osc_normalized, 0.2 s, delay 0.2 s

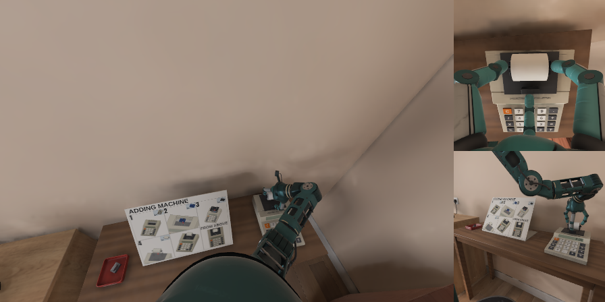R 525 -231 117, 30 7 -95, -30 -94 -16, 79, tips 0 -48 153, 42 24 152, -41 24 153. Base. Head 3 45. Camera 112 3 859, 71 3 -70, 4 -100 0

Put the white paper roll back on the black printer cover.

[0.000, -0.001, 0.170, 0.000, 0.000, -0.055, -0.07, 0.000, 0.000, 0.000, 0.000, 0.000, 0.000, 0.000, 0.000, 0.000, 0.000, 0.000, 0.000, 0.000, 0.000]
